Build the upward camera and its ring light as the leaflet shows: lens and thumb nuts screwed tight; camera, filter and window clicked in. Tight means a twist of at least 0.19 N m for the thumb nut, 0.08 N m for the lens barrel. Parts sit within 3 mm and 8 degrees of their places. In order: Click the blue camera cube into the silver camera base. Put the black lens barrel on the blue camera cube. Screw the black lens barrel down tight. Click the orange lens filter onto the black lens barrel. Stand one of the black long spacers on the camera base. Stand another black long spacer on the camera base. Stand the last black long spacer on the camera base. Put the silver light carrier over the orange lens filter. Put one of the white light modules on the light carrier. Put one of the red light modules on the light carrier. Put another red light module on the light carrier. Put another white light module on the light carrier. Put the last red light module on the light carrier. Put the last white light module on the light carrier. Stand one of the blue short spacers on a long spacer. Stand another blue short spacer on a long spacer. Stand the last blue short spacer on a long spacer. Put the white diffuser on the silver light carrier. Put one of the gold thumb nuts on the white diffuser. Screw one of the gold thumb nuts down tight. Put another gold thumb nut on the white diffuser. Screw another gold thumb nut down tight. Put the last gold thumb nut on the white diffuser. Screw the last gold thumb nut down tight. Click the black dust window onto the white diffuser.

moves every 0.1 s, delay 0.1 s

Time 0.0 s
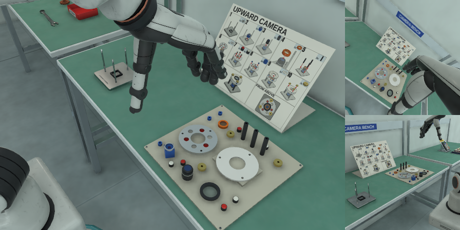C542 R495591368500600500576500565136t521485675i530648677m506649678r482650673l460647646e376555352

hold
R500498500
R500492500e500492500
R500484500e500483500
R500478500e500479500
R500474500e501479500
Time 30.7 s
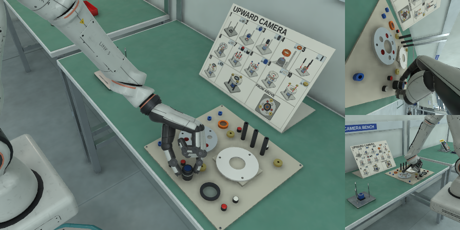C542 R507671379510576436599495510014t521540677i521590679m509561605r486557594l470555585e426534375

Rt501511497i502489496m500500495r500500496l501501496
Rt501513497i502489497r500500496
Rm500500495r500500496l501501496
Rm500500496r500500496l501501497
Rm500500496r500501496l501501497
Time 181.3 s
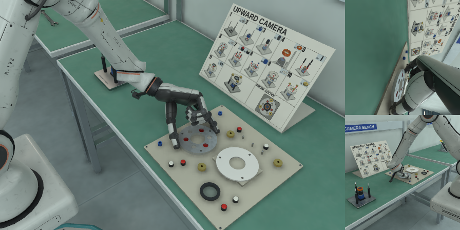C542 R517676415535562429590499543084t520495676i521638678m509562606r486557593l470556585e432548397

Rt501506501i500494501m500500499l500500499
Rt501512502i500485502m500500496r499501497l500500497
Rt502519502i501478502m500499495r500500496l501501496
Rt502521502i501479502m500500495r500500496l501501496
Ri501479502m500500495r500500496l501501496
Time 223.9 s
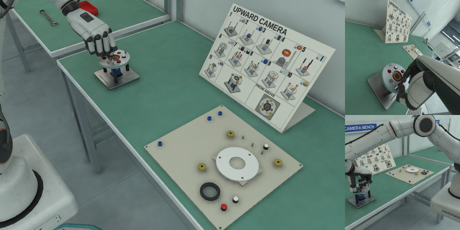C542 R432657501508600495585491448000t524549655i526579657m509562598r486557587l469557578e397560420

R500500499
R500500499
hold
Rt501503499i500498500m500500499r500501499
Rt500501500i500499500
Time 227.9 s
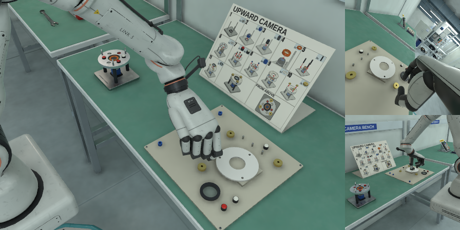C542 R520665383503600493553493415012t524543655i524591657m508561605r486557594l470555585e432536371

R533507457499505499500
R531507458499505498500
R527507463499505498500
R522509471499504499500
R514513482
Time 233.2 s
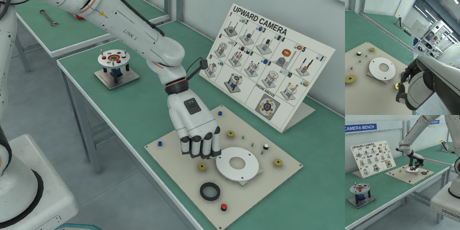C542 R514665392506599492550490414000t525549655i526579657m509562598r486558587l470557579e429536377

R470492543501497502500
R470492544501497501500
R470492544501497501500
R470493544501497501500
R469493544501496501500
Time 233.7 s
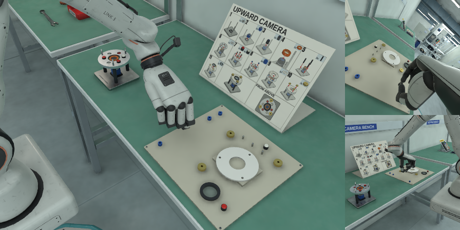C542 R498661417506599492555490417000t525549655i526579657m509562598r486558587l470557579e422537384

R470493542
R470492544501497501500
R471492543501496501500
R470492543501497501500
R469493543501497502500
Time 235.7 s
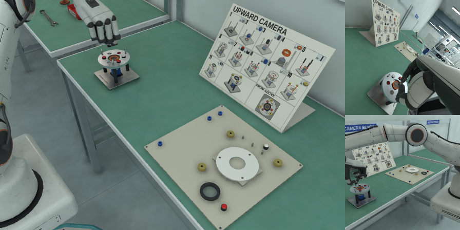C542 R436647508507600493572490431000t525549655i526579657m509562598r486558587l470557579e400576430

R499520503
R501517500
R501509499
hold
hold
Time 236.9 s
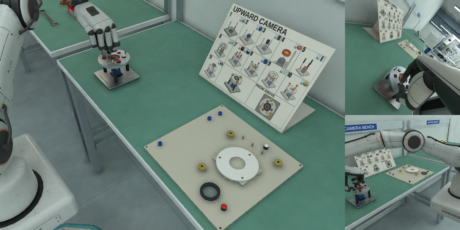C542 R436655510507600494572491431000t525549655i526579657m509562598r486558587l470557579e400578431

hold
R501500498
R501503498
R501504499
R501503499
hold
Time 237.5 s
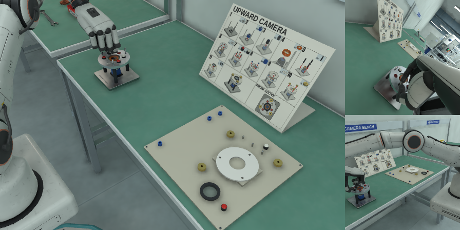C542 R436657510507600494572491431000t525549655i526579657m509562598r486558587l470557579e400579431

hold
hold
Rt501502499i500499499
Rt500499500i500499500
Ri500501500
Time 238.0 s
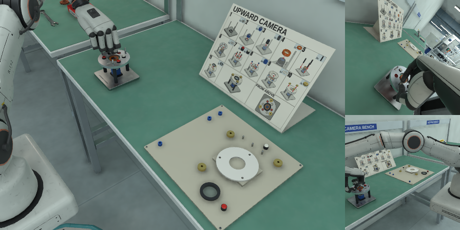C542 R436657510507600494572491432000t525549655i526579657m509562598r486558587l470557579e400579431

R500498498t500498500i500502500
R499493498t500496500i499507500m500500502r500500502l500500502
R499487498t500492500i499511500m500500503r500500503
R501477497t500495500i499509499m500499505l501498504
R503472495500499501500t500499500i499504499m500500503r500500503l501499504
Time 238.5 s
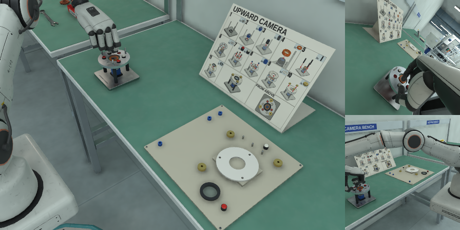C542 R436654509507600494572491432011t525542655i526588657m509562600r486557589l469557581e400576430

R509478487499496507500m500500504r500500503
R516490479498492514500r499500503
R526499467497487522500l500500501
R531504459497484527500r500500501
R535505454497483530500r500500501
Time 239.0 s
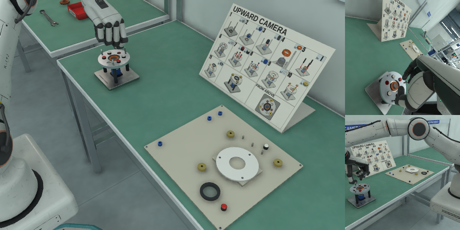C542 R443648498483598490582509444012t525543655i525590656m509561605r486557593l470556585e410559418

R534506454497483530500
R534508455497483529500
R533509455498483528500
R532508454503483524500
R531507452510484519500
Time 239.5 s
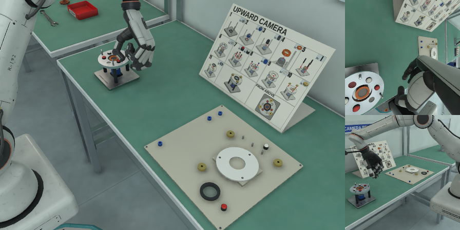C542 R459651473439574472579554470012t525543655i525591656m509561605r486557594l470556585e428553406

R531506451516485516500
R531506450520486514500
R530506452520487513500
R531507451520487513500
R531508452520488513500
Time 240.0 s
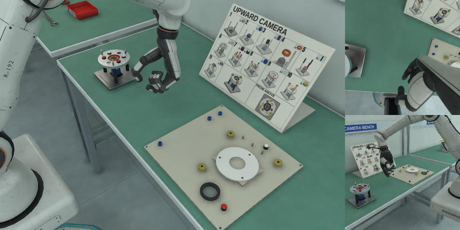C542 R475655447425561475560579514012t525543655i525591656m509561605r486557594l470556585e439546387

R530507451520488511500
R528506451520490503500
R528504450520493494500
R527503449520495489500
R526503449520496488500
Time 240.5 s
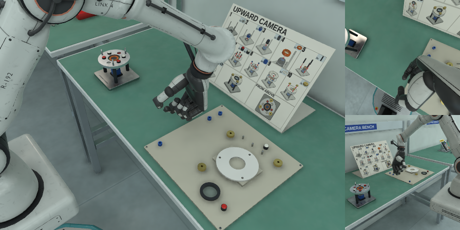C542 R491659421426565483548569554012t525543655i525591656m509561605r486557594l470556585e445543370

R526504450520496488500
R526504449520496487500
R525505449519496487500
R525505449516496486500
R525505450508499483500
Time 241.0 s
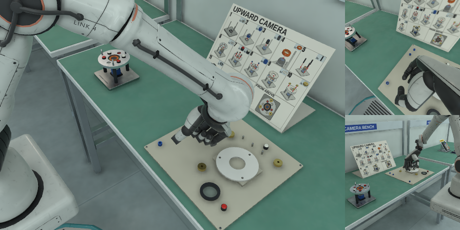C542 R507662395444583506555531577012t525543655i525591656m509561605r486557594l470556585e446541353

R524505451501502480500
R522504454498504479500
R522504455497504479500
R522505454496504478500
R522506455496504478500
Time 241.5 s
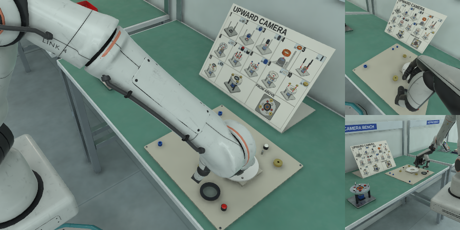C542 R522666368479597510566506575012t525543655i525591656m509561605r486557594l470556585e440537343

R518507463497504481500
R514509472497503484500
R508514483498502490500
R504516492
R501511498
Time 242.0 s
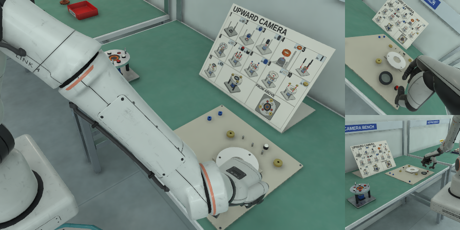C542 R532672352506600507570491571012t525543655i525591656m509561605r486557594l470556585e441538338

R500503501
hold
hold
hold
hold
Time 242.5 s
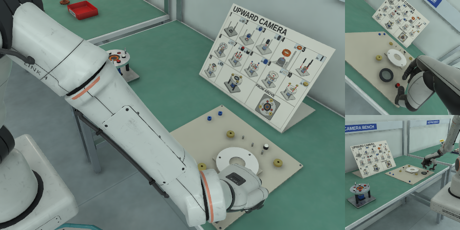C542 R532674352506600507570491571012t525543655i525591656m509561605r486557594l470556585e442538338

R499500501
R499500502
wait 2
R499499500
hold
R498502500
R497506500499499500500
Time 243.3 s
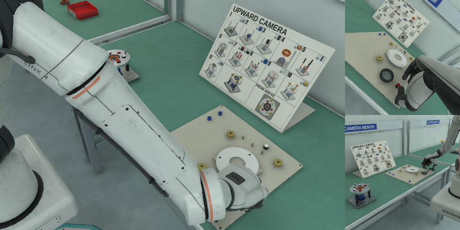C542 R532675352506600507570491571012t525543655i525591656m509561605r486557594l470556585e442538338

R496509501
R498508501500500500500
R499505500
hold
hold
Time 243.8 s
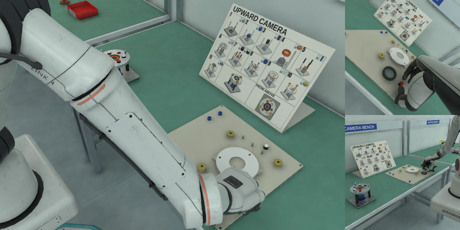C542 R531678352506600506569491572012t525543655i525591656m509561605r486557594l470556585e444540338

hold
Rt500505500i501495500
hold
Ri500495500
Rt500502500i500495500
Rt499502500i500495500
Rt500503500i501495500
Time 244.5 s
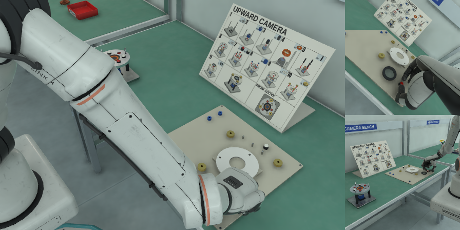C542 R531678352506600506569491572003t525548655i525583657m509561605r486557594l470556585e444540338

Rt500504500i501495500
Rt500504500i500495500
Rt500500499i500499499
Rt500502498i500498498m500501498r500500497l501500498
Rm500500496r500500496l501500496
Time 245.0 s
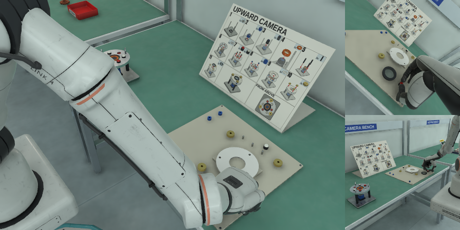C542 R531678352506600506569491572000t524550655i526580657m509561605r486557594l470556585e444540338

Rt501503499i501497499m500500495r500500496
Rm500500496r500501496l500501497
Rm500500496l500501497
hold
R499497500
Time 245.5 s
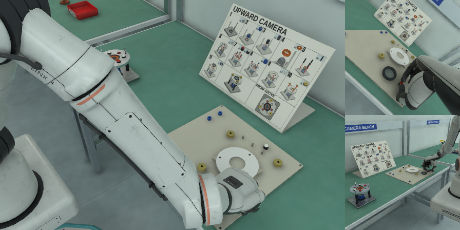C542 R531678352506600506569491572000t524550655i527580657m509562598r486558587l470557579e444540338

R499491500
R498485504499500501500t500503499r500501499
R494481511499499502500
R489482522498498505500
R484486533497498508500
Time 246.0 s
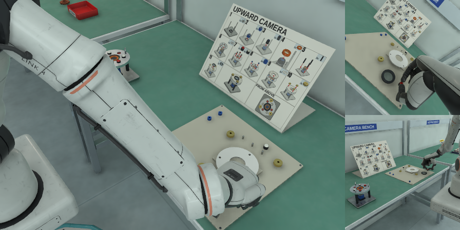C542 R529672355504600505569494572000t524550655i527580657m509562597r486559586l470557578e438536341

R480490542496497510500
R477491547495497511500
R476491550495497512500
R477491550496497512500
R476491549496497511500
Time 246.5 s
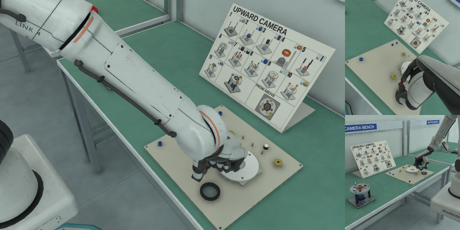C542 R517667379484599496564513575000t524550655i527580657m509562597r486559586l470557578e432533352

R475491549496498509500
R475491550495499506500
R474491550494500503500
R473491549493501501500
R473491549493501500500
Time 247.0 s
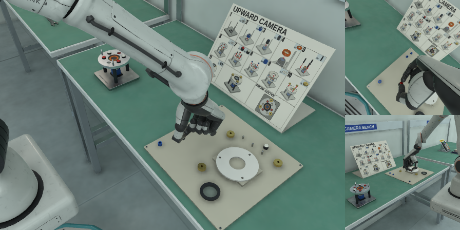C542 R503662406472595484560530574000t524550655i527580657m509562597r486559586l470557578e426531361

R473491551493501500500
R473492550493501501500
R472491550495501499500
R472491548497501497500
R472490547500501495500
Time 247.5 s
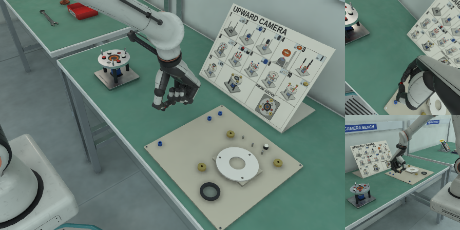C542 R488658433473592472562539568000t524550655i527580657m509562597r486559586l470557578e421531370

R472491547501501493500
R471490547502501492500
R471490548502501492500
R471491546501501493500
R471492547501501493500
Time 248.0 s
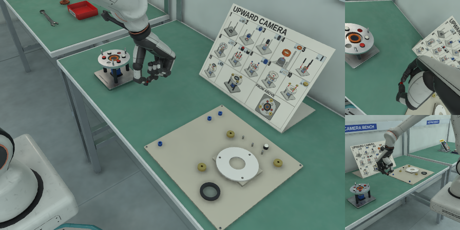C542 R473653459486595472568529567000t524550655i527580657m509562597r486559586l470557578e414532377

R472491546504501493500
R472491545509500495500
R472490544512498496500
R472491543513498496500
R473491543513498496500
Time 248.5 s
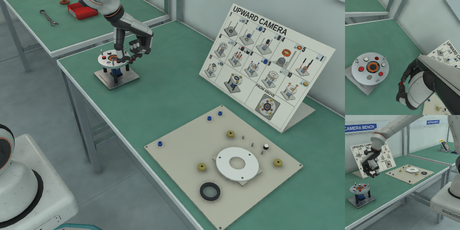C542 R459648486497599484571513570000t524550655i527580657m509562597r486559586l470557578e409534384

R473491542512498495500
R475493539512498496500
R479497532511498497500
R486505522508498498500
R493515511504499499500
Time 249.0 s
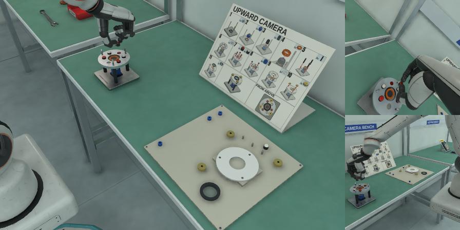C542 R446646509505600504568494573000t524550655i527580657m509562597r486559586l470557578e405536390

R498521503
R501521499
R501514498
hold
R501500498
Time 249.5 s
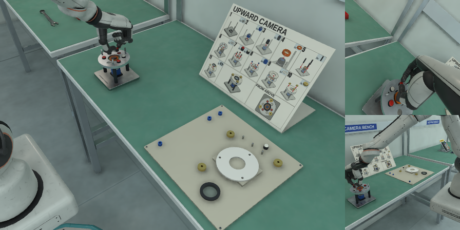C542 R445655511506600506568492573000t524550655i527580657m509562597r486559586l470557578e406539395

hold
hold
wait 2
R501498497
hold
hold
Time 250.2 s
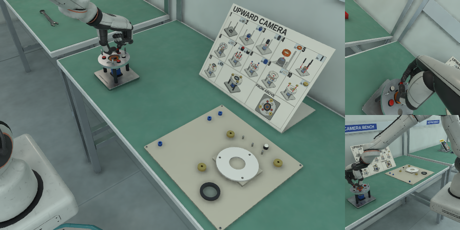C542 R445655510506600506568492573000t524550655i527580657m509562597r486559586l470557578e406538394

hold
R502499500
R504500501
R504502500
R501504499
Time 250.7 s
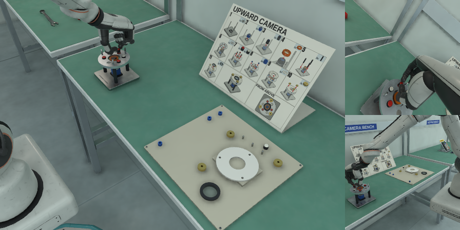C542 R447656511506600506568492573000t524550655i527580657m509562597r486559586l470557578e407539395

R500504498
R499504498
hold
hold
hold
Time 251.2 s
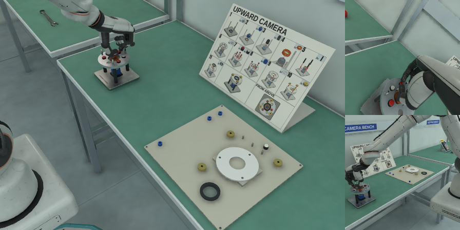C542 R446658511506600506568492573000t524550655i527580657m509562597r486559586l470557578e407539396

Rt501502499
Rt500501500i500499500
Rt500499500i500501500
R500498499t500498500i500502500
R500493499t500497500i500503500
